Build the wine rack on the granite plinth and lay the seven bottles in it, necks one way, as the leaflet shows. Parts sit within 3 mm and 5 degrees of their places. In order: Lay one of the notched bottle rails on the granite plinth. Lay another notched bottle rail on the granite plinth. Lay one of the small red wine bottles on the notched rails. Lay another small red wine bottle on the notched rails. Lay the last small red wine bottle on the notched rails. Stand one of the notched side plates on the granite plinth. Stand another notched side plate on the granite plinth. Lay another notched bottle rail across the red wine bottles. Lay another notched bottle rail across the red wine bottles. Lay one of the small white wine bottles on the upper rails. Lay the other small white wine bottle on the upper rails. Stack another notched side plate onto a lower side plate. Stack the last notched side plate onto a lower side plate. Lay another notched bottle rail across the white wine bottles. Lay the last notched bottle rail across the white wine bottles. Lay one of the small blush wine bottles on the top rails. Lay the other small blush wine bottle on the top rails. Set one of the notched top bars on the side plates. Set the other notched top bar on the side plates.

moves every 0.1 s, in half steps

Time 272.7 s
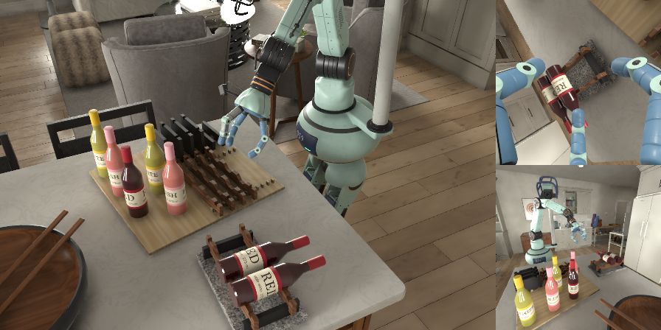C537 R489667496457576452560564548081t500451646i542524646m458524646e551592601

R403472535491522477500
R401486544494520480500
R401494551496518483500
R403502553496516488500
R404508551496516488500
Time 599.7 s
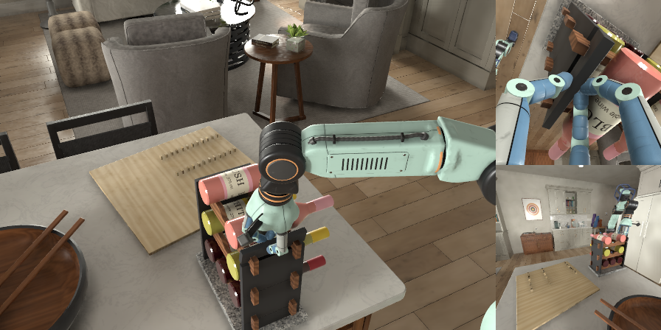C537 R505666410492598518456481588006t500484646i505507643m494507643e597608394

Rt500498500i502501500m498501500
Rt500496500i503502500m497502500
hold
Ri502501500m498501500
Rt500501500
Ri502501501m498501501
Rt500499500i507503502m494503502
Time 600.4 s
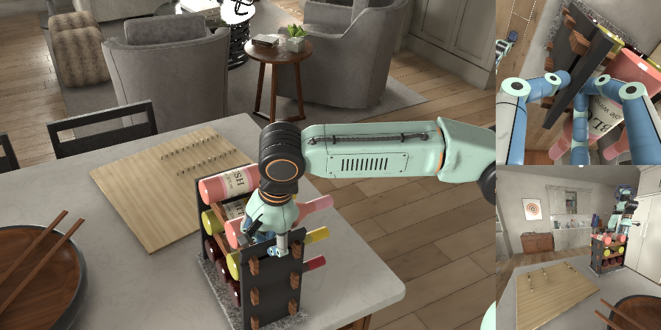C537 R505666410492598518457481588011t500481646i507508642m492508642e597609394

Rt500497500i512504503m489504503
Rt500497501i515504504m486504504
Rt500498501i515504504m486504504
Ri512504504m488504504
Rt500499500i509504503m491504503
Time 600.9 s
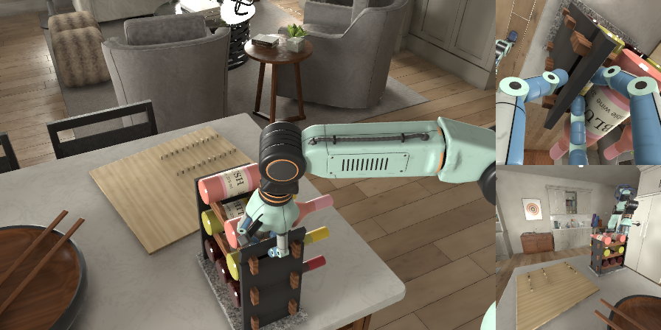C537 R505666409492598518457480588030t500478647i521511646m480511646e597609394

hold
Ri503502501m497503501
Ri501502500m500502500
R499502503500500500500i500501500m501502500
R499500503504500502500i499501500m502501500
R500496500511500505500i497501500m503501500
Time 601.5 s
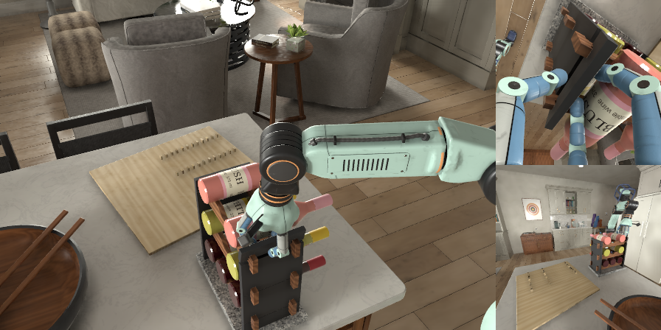C537 R505666410492598518457480588037t500477647i525513648m475512648e598608394

R500492500512500506500i496500499m504501499
R500488500512500506500i496501499m504501499
R498490504511500505500i497501499m503502499
R497492507509500503500i497501500m503502500
R497494507
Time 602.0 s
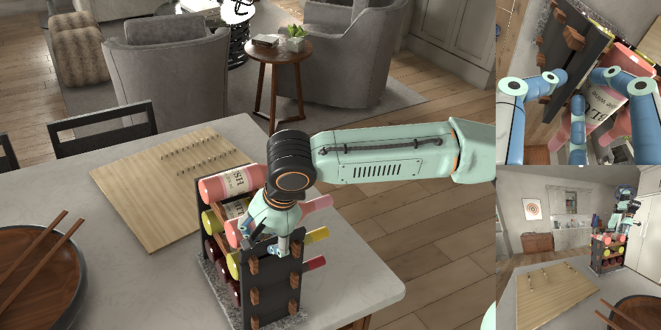C537 R505664410487595528458469585030t500477647i521511646m480511646e600605391

R497492507
R499488506i499502500
R499484503
Ri500502500m499502501
R498498501
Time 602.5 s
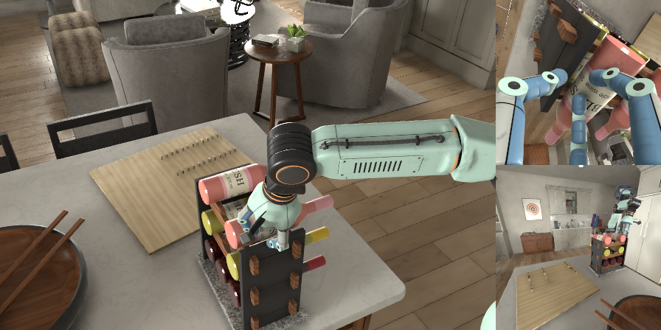C537 R505661411486595530458467585028t500477647i518512646m482512646e600606392

Ri501501500
Rm498501500
R500498500t500494500i507504500m493504500
R500480500t500492500i510505500m490506500
R503460501i511505500m489506500
R522446500i504501500m496502500
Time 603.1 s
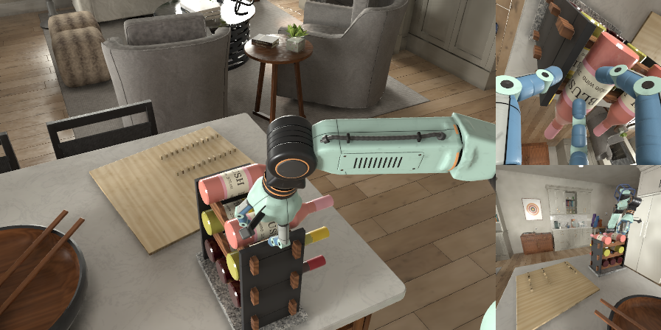C537 R505657411487595530458468585046t500470647i527516646m473517647e600606392

R542438498m500499500
R555428496i498499500
R556426493
R554432490m501499500
R549444490
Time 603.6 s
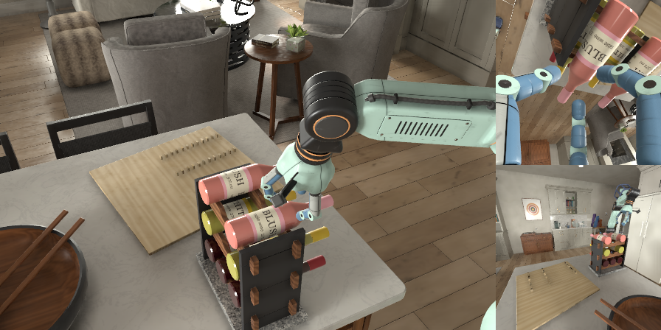C537 R518638410486595530458467585046t500469647i527516646m473516646e612596391

R538458496
R527468496
R513484498
hold
R500500500
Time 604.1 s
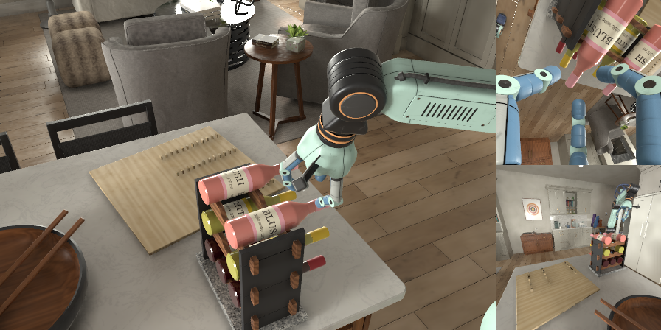C537 R525631409486595530458467585045t500469647i527516646m474515646e617593391

hold
hold
hold
hold
hold
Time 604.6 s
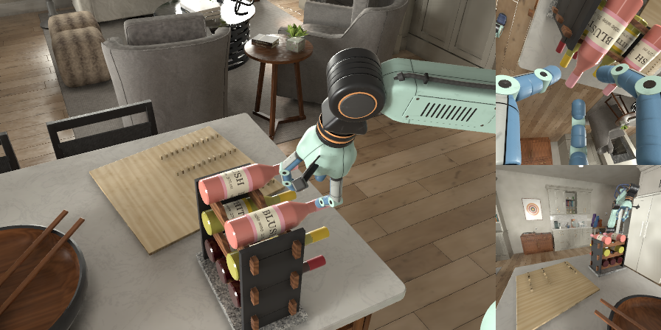C537 R525631409487595530458468585045t500469647i527516646m474515646e617593391

hold
hold
hold
hold
hold
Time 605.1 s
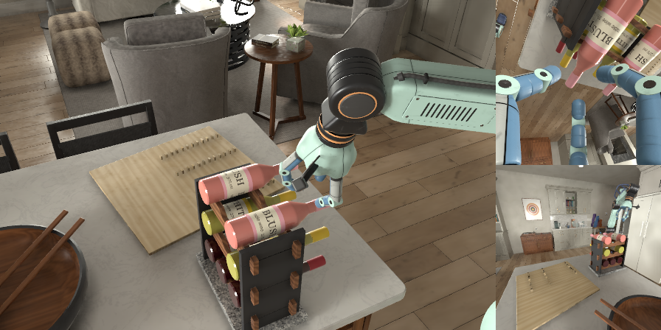C537 R525631409487595530458468585045t500469647i527516646m474515646e617593391

done
